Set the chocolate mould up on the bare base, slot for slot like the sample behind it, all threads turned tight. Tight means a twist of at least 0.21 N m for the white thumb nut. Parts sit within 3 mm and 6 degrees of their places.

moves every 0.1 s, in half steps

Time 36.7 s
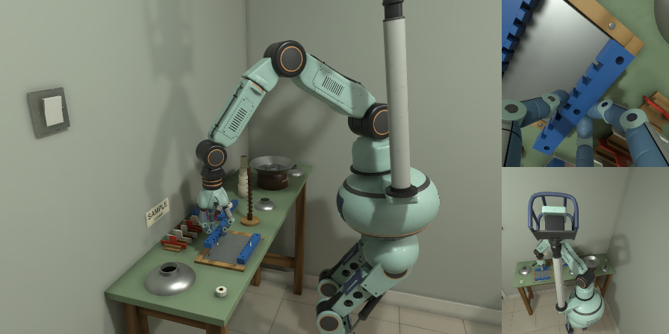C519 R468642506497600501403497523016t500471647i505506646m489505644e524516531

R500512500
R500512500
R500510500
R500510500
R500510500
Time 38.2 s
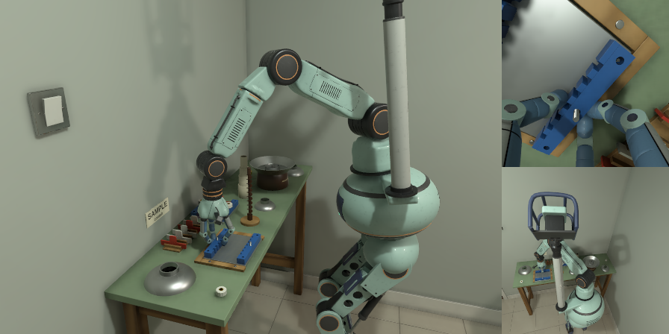C519 R468650506497600501403497523018t500470647i505507646m489506645e521522529

Rt500495500i506503500m493503500
Rt500490499i523510500m485508501
Rt500493499i523509500
Rt500499500i517506501m490506502
Rt500506500i507502500
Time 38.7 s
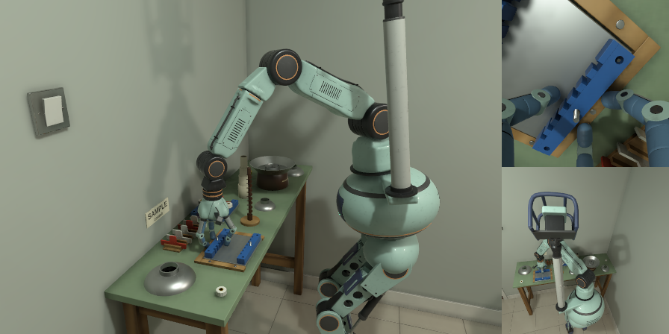C519 R468650506497600501403497523049t500461646i526516646m475513646e521522529

Rt500508500m498502501
hold
hold
hold
R499492501
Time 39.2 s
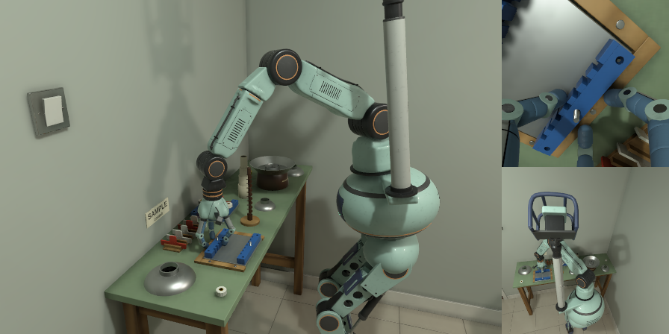C519 R468650506497600501403497523046t500469646i527516646m473515647e521522529

R497482500500498500500t500505500i496498500m505497500
R492468500500488500500t500511500i491495500m510494500
R483458499500474500500t500499500i491495501m510494500
R466458498500454500500i491495501m505497500
R449466497499434499500i496498500m504498500
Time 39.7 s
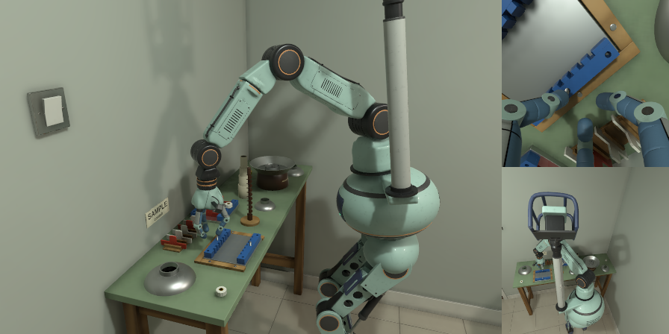C519 R462640506497600500400497496032t500470647i518510647m482510647e523518531

R435476496499418499500t500502499i499499499m501499499
R429484496500410500500t500508499i497498498m505497498
R427488496500406500500t500504500i498499500m502499500
R429492496500410500500t500511501
R435498499500418500500t500501500i497498500m502499500
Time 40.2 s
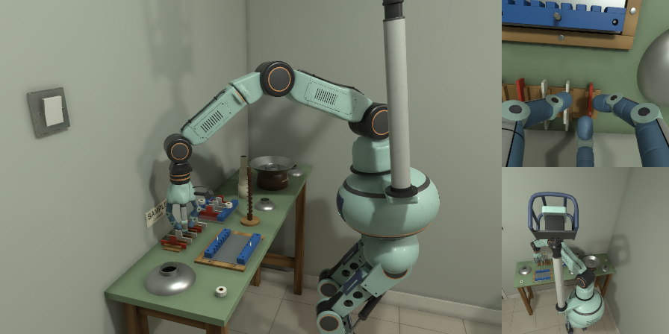C519 R443636505499600499435498424022t500477647i515509646m485508646e516530531

R448502499500432500500t500503500i500500501m500501500
R460508498500448500500t500502499i499499499m501499499
R472514498500462500500t500506499i495497498m505497498
R483514499501478501500t500504500i501500500m499500500
R492510500500492503500t500501500i498499500m502499500
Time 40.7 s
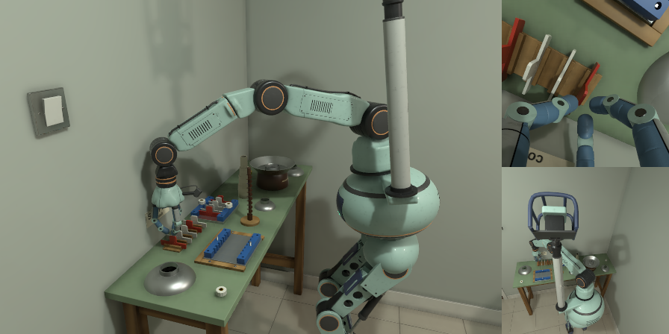C519 R435639505500600499467499405015t500482646i513507646m488507645e512543530

R497504500499498501500t500503499i496498498m504498498
Rt500500501i502501501m498502501
Ri503502501
Rt500499501
R500502500m497501501
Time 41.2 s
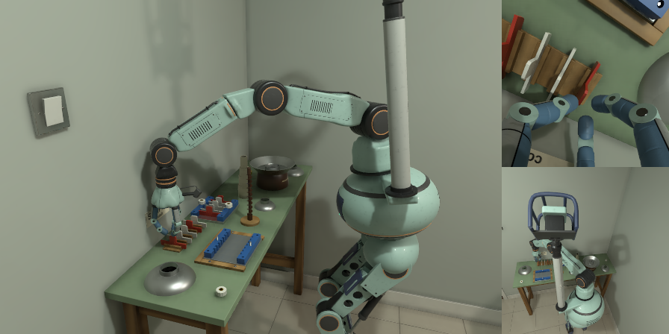C519 R435639505499600499468499405018t500482647i514508646m486509646e512543530

R501512501503500500500
R503522500503502500500t500505500i496498500m503498500
R503524500
R501522501t500505500m504498500
R500512503501500501500t500505500i496497500m504498500
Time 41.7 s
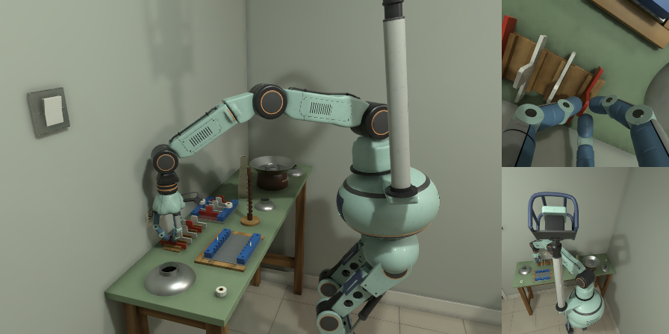C519 R435644505499600500467500406010t500487647i511507646m488507646e511546530

R500504500t500505500i496497500m504498500
Rt500501500i496497500m504497500
Rt500499500i500500499m505497500
Rt500499499i501500499m505496499
Rm505496499
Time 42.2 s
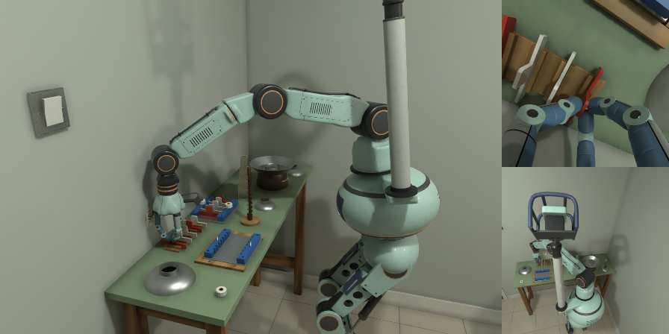C519 R435644505499600501467500406006t500487647i510506646m493505647e511546530

R500500500t500506498i494496498m504497497
R500492500t500510496i490494496m507495495
R504482499t500512495i487493494m509494493
R520470493i490493494m509493493
R538464485
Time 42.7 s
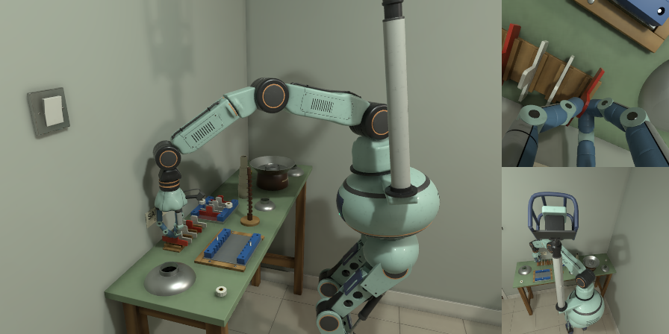C519 R438640504499600500467500406001t500489647i506505646m494505646e512541529

R565466474t500509495
R588472467
R604480463
R610488461
R603496462500498497500
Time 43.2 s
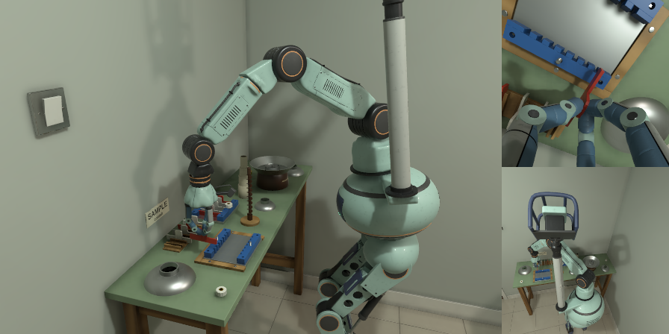C519 R464634494498600500467500406001t500489647i506505646m494504646e524519526

R593502465
R572508473
R551512482
R528514489
R512510495i492492494m508492494
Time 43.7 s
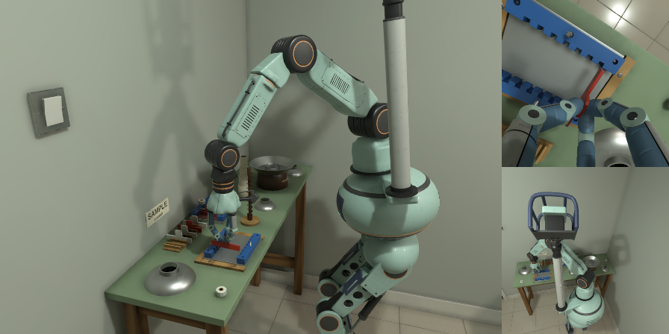C519 R478637488499600500468500405001t500489647i506505646m494504646e530513523

R504506499
hold
hold
hold
R500500500503500500500
R501502499507500499500
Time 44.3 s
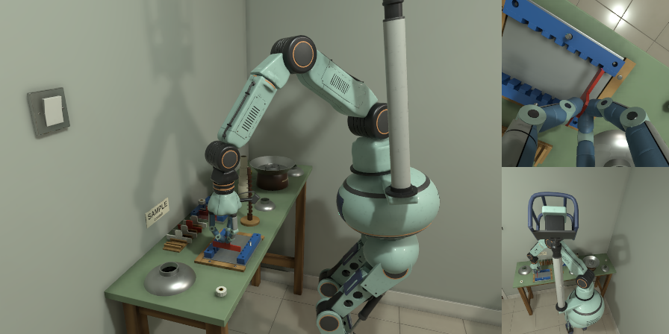C519 R479638489499600501468501405001t500489647i506504646m494504646e530513522

R503502497507500499500
R500502497
R499504499
R500508500
R500510500
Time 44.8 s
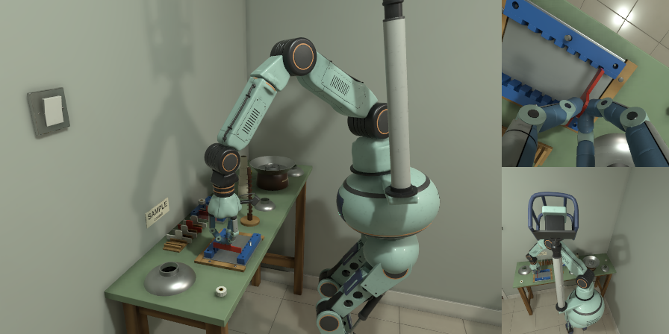C519 R479639488500600504468504405001t500489647i506504646m494504646e529514521

R500510500
R500510500
R501512501
R501512501
R500510500t499510496m507492495
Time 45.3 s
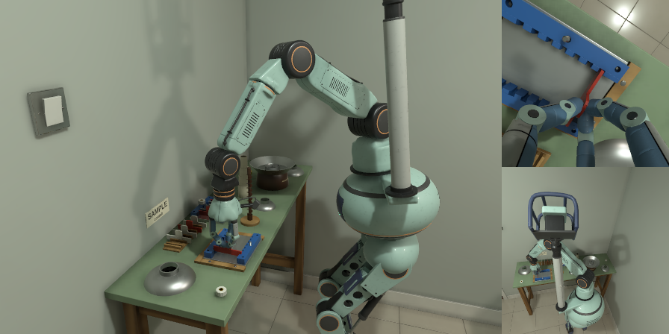C519 R479642488500600504468504405001t500489647i506504646m494504646e528516520

R499508499
R500506500
R500504500t500505497i496496497m504496497
R500504500t500500499i499500500m501500500
Rt500498500i502501500m498501500
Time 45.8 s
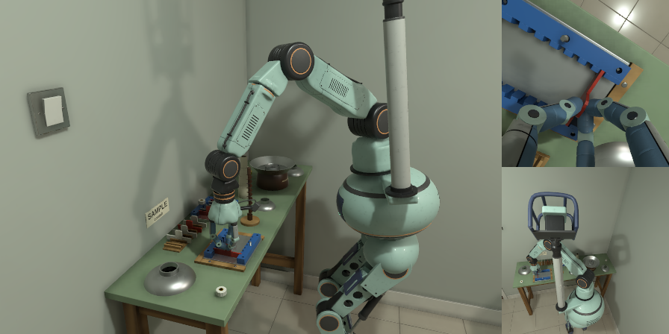C519 R479643488500600504468504405002t500488647i507504646m494504646e528517520

Rt500496500i504502500m496502500
Rt500494500i507503500m493504500
Rt500494499i507503500m492504500
Rt500498499m494503500
hold
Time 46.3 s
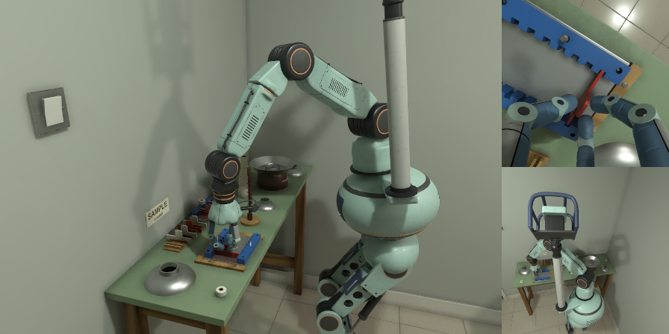C519 R479644488500600504468504405018t500481647i514508646m486508646e528517520

Ri501501501
Rt500501500
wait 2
R499490501
R494480505
R479470513
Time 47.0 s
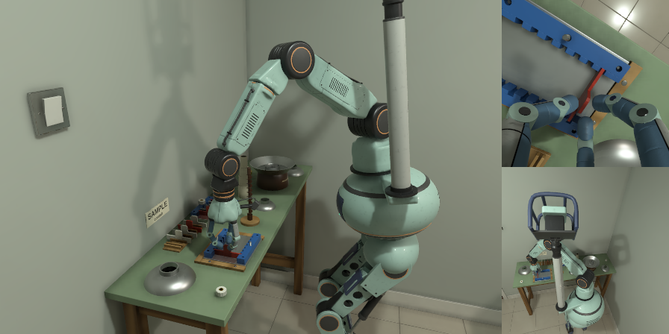C519 R478641489500600504468504405019t500483646i515509647m485509646e528516520

R461466522
R437472538499500501500
R416480551497500500500
R403492560497500500500
R397498562496500501500
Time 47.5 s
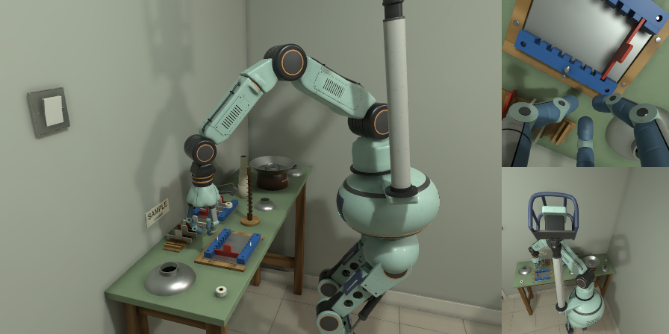C519 R460635500500600502468502405019t500483646i515509647m485509646e523520528

R402504558
R415510552499500501500
R434516540499500501500
R453518529
R474514516499500501500
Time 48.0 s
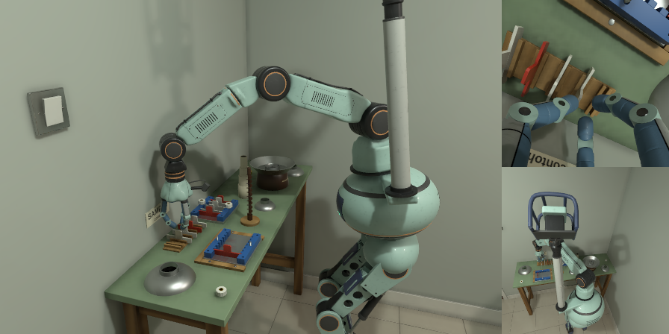C519 R440638512500600500468500405019t500483646i515509647m485509646e514535534

R488510508
R496506501
hold
hold
hold
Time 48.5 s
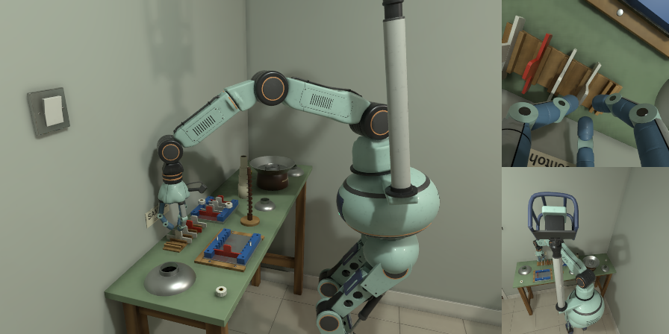C519 R438639513499600500468500405019t500483646i515509647m485509646e513537535

R501512501
R501524501t500504500i495497500m504498500
R501526501
R500520500t500504500
R500512500t500504500i495497499m504498500
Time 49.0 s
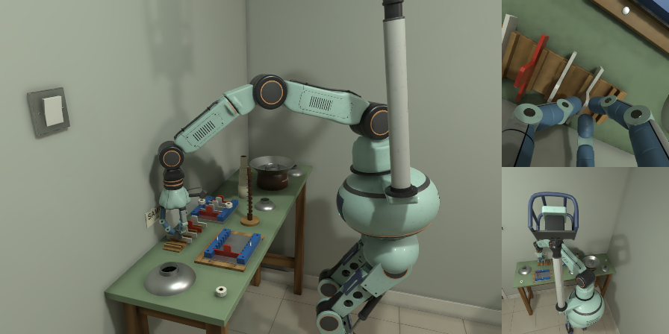C519 R438644514499600500468500405010t500487646i510506647m488507646e512539534

Rt500504500i495497499m504498500
Rt500504500i495497500m504498500
Rt500499500i501500500m504497500
Rm504497500
Rm505496499
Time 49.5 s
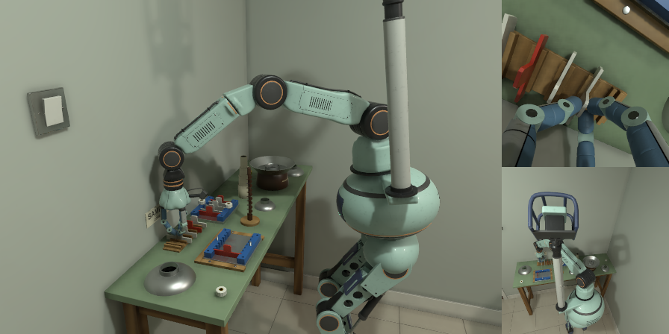C519 R438644514499600500468500405006t500487647i509506647m493505647e512540534

Rt500503499i497497499m502498499
R501492499t500507497i492495496m505496496
R506484497t500510496i488493494m508494494
R519472491t500510495i488493493m510493493
R538466482i490494494
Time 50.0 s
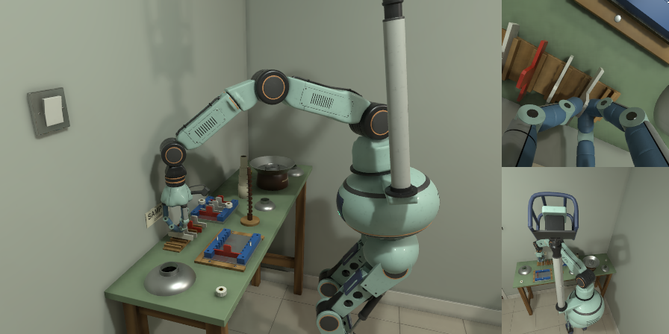C519 R441640512499600500468499405001t500488646i506504646m494504646e513536534

R563464468
R586472458
R600480450
R605488446500502500500
R600496450
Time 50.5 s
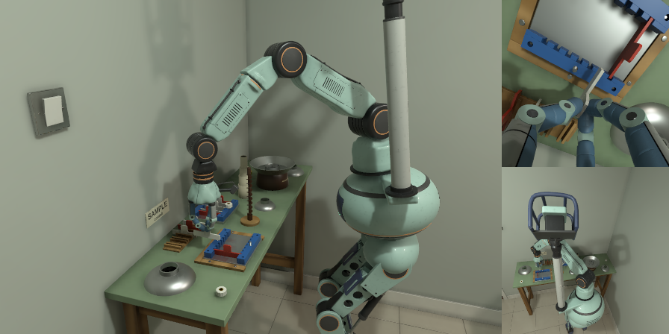C519 R465635500498600500467499406001t500489646i506504646m494504646e524516529

R590500457
R570508467
R548514476
R528514486
R512508492
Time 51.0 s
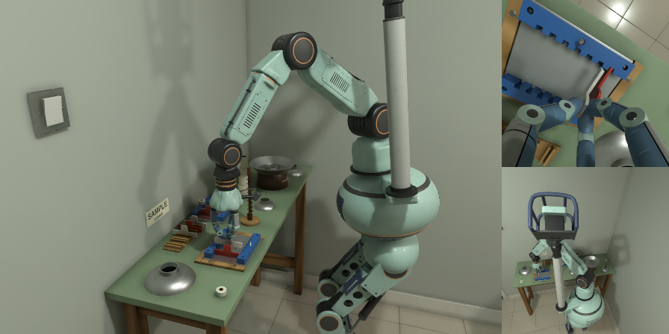C519 R480637492498600500467499406001t500489646i506504646m494504646e530511525

R504506499
hold
hold
hold
R499500499503498497500
R499502499505496493500
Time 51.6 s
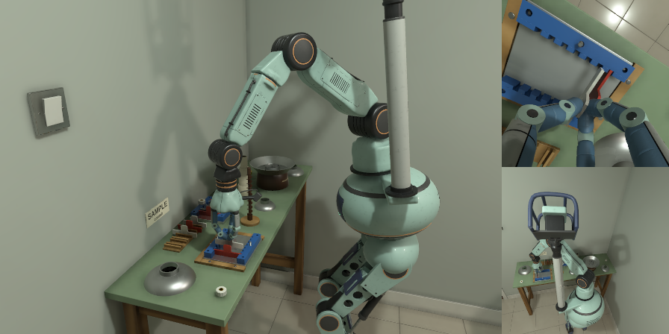C519 R480638492500600500468500405001t500489646i506504646m494504646e530511524

R499504499
R499506499
R500506500i490493494m509495494
R500508500
R499510501
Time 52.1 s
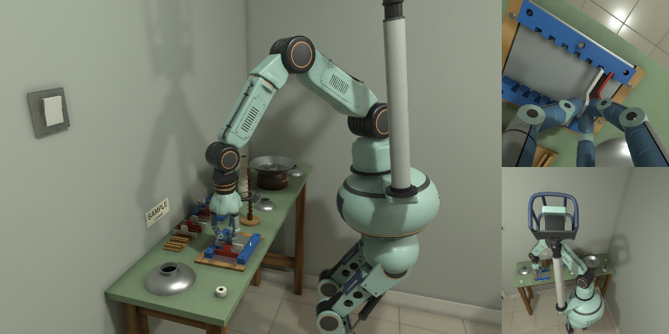C519 R480639492502600502469502405001t500489646i506504646m494504646e529513523

R499512501
R500512500499500501500
R501510501496500501500
R500508503494500503500
R500510503494500503500
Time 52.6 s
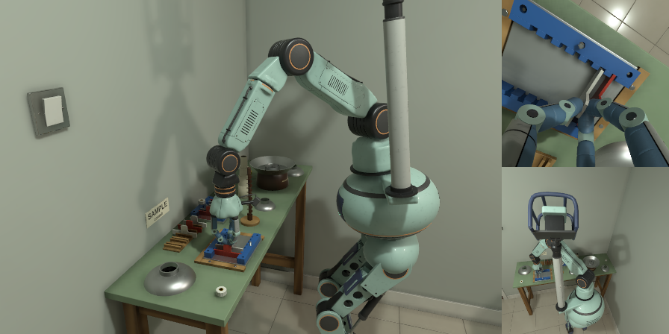C519 R480642493501600499469499405001t500489646i506504646m494504646e528514524

R501510501496500501500
R500508500
R500504500t500504498i495497497m505497497
Rt500501500i499500500m501500500
Rt500498500i502501500m498501500
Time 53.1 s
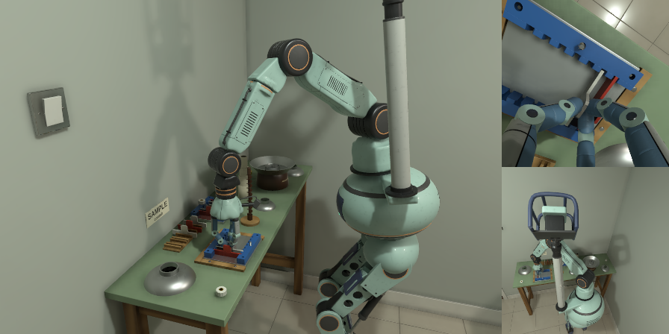C519 R480644493500600497469497405002t500488647i506505646m494505646e527515524

Rt500496500i504502500m496502500
Rt500493500i508504500m493504500
Rt500493500i510505500m493503500
Rt500498500i510505501m493503501
Ri508504501
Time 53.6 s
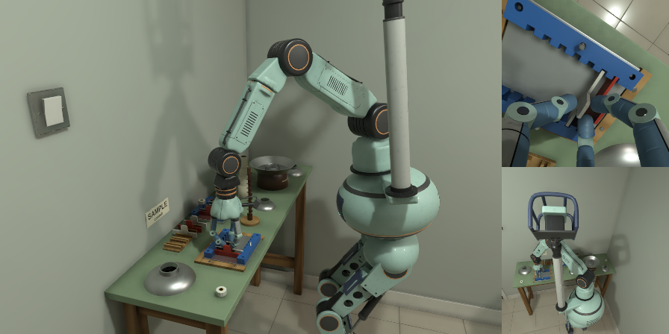C519 R480644493500600497469497405019t500481647i515508646m486508646e527515524

Ri505503501m498501500
hold
Ri500501500
Ri497499500
Ri496499500
R500496500i496498500
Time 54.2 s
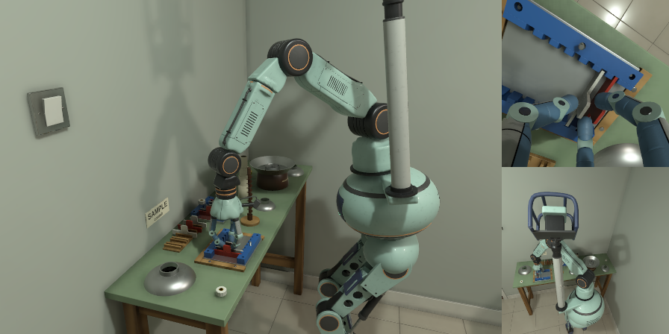C519 R480644493500600497469497405021t500482647i518509647m484509646e527515524

R499488501i496499499m501500500
R490478507
R475466517
R456466534
R432474553501500501500i500500501
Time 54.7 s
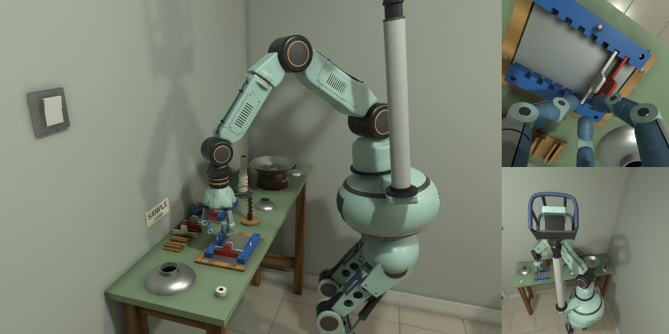C519 R473637498500600497469497405019t500482647i515509646m485509646e528513528

R413486565
R401494572503500500500
R403500571
R411506566503500503500
R425512557503502503500
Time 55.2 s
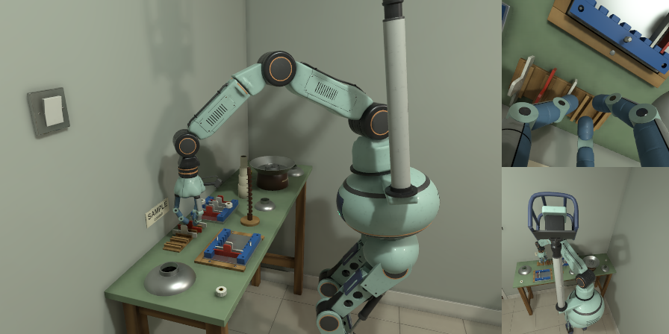C519 R448636517499600499469499405019t500482647i515509647m485509646e518523536

R444516542
R463516525
R482512510
R496508504
hold
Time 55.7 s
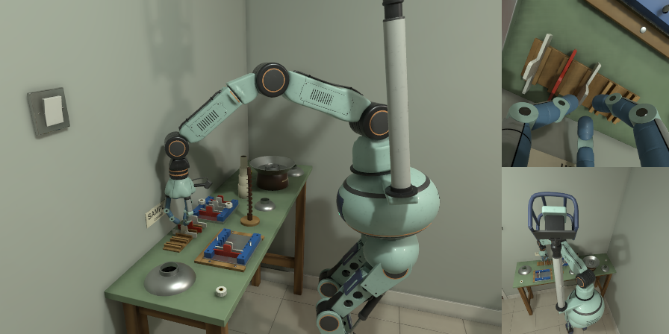C519 R441639522499600500468499405019t500482647i515509647m485509646e514531539

hold
hold
R500512500
R500524500t500505500i495497499m504498500
R500526500
R500520500t500505500i495497500m504498500
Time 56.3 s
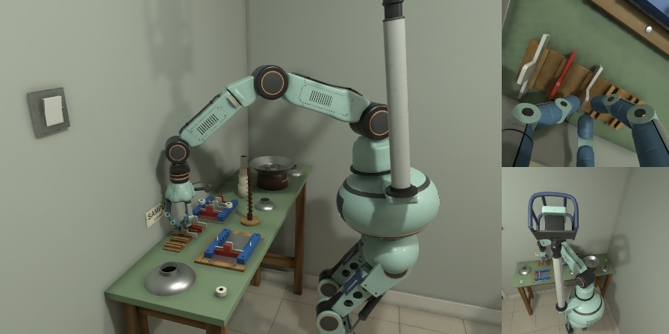C519 R441643522499600500468499405013t500486647i512507647m487508647e513533539

R500512500t500505500i496497500m504497500
Rt500505500i496497500m504498500
Rt500500499i499499500m504497500
Rt500499499m505497499
Rm505496499
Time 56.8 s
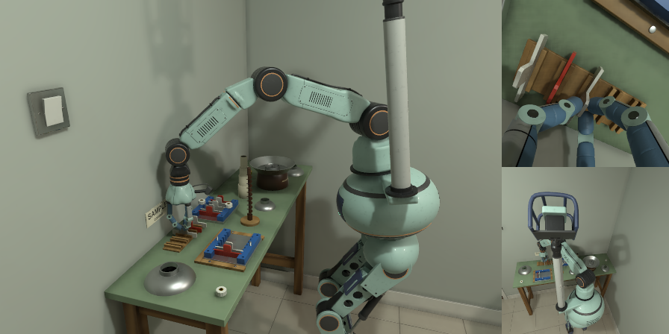C519 R441644522499600500468499405006t500487647i509506647m492505647e513534539

Rt500503499i497498498m501499499
Rt500507497i493496496m504497497
R501492501t500510496i489494494m507495495
R504482499t500510496i489493494m509493494
R519470491t500509496i491493495
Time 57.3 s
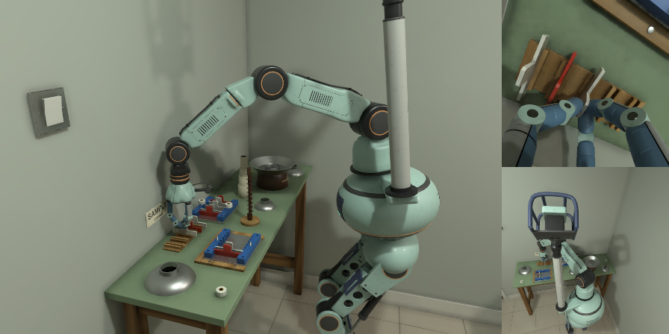C519 R441643522499600500468499405002t500489646i506505646m493505646e513533539

R538462479
R566460465
R587466457i492493494
R602474449
R605482446
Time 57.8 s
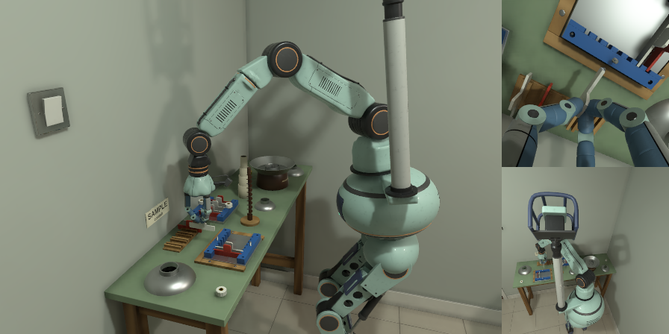C519 R460634512498600500468499405001t500489646i506505646m493504646e524515535

R600494450
R589504455i493492495
R568516466
R545522476
R523522487
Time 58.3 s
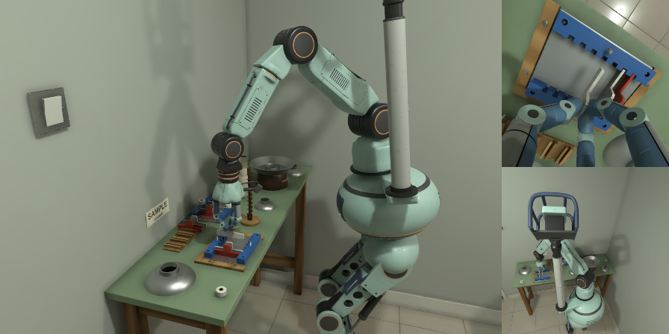C519 R481636501498600500468499405001t500489646i506504646m494504646e532507530

R509514495
hold
R501502499
hold
R500500500
R500500500503500500500m508492494
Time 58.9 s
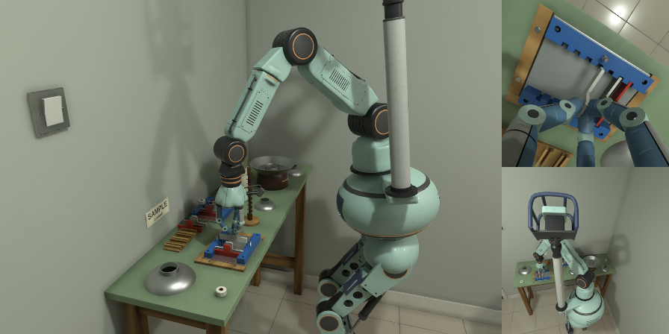C519 R483638501499600500468499405001t500489646i506504646m494504646e531508529

R499502499504500502500
R500504497507500502500
R500504497t500509495i494491495m507493495
R500506500
R500508500
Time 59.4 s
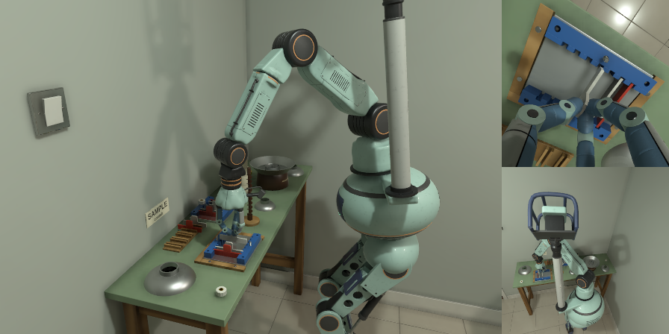C519 R483639500498600503468503405001t500488646i506504646m494504646e531509527

R500510500
R500510500
R500510500501500501500
R500510500
R500510500
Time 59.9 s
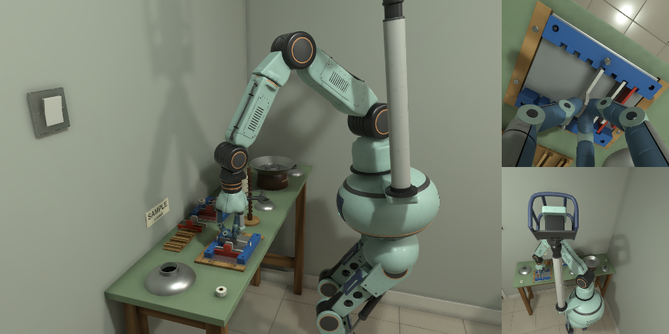C519 R483641500497600504468503405001t500488646i506504646m494504646e530511526

R500510500
R500512500
R500510500
R500506500t500508497i496494497m505495497
Rt500503499i499498499m502498499
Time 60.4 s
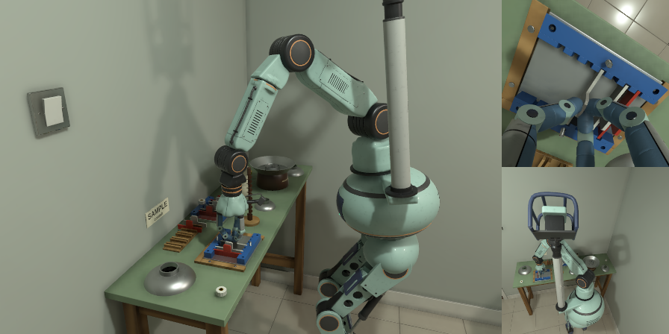C519 R483644500498600504468503405002t500488646i506504646m494504646e529512526

R500502500t500499500i501501500m499501500
Rt500497500i503502500m497502500
Rt500495500i505502500m495502500
Rt500493499i508504500m491504500
Rt500496499m493504500
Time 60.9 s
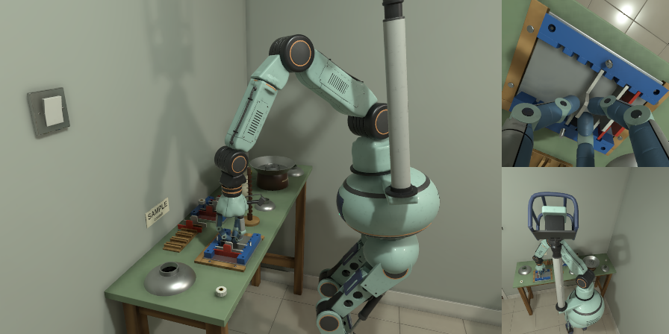C519 R483644500498600504468503405012t500483647i511506646m489506646e529512526

Rt500499500
hold
Rm500500501
Rt500501500
hold
hold
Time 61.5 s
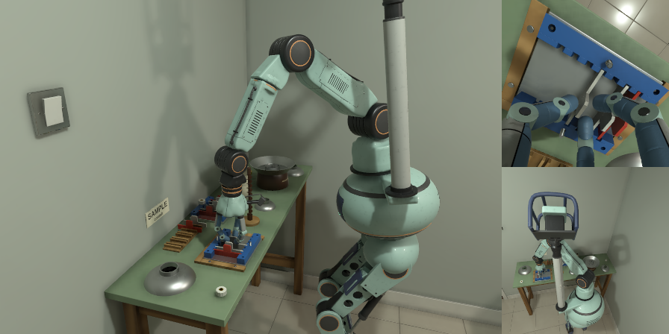C519 R483644500497600504468503405019t500482647i515509646m485509647e529512526

R499490501
R495480507
R480470520
R465464536499500499500
R444470561
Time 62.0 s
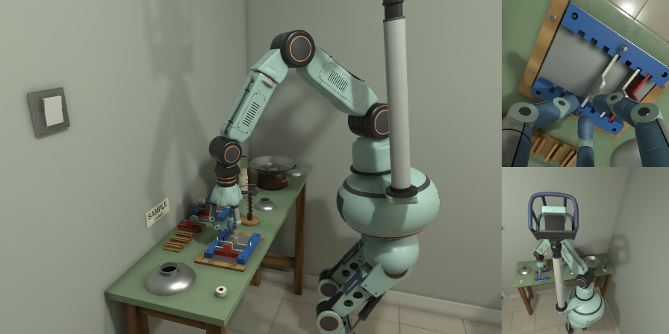C519 R477637506498600503468502405019t500482647i515509646m485509647e530509530

R426480579497500500500
R416490592497500500500
R413498594497500500500
R417504587497500500500
R425508581
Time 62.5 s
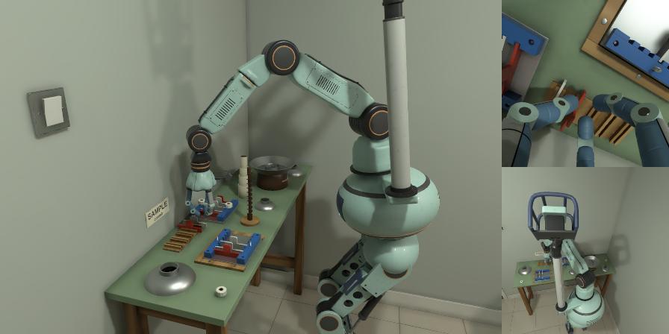C519 R455636530499600500468500405019t500482647i515509646m485509647e522516543

R440512565
R458516546500500500500
R476516524
R488512511
hold
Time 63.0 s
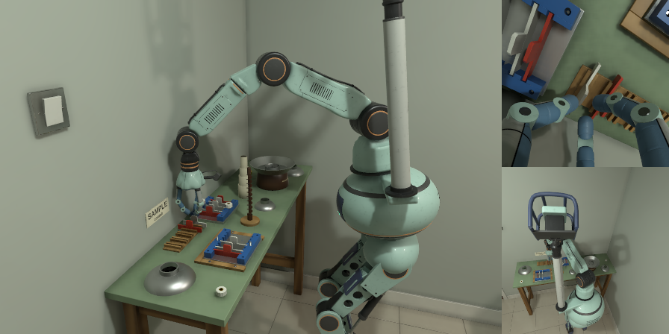C519 R447639539499600500468500405019t500482647i515509646m485509647e516524548

hold
hold
R500506500
R500514500t500505500i496498501m505497500
R500522500
R500524500t500505500i496498500m505497499
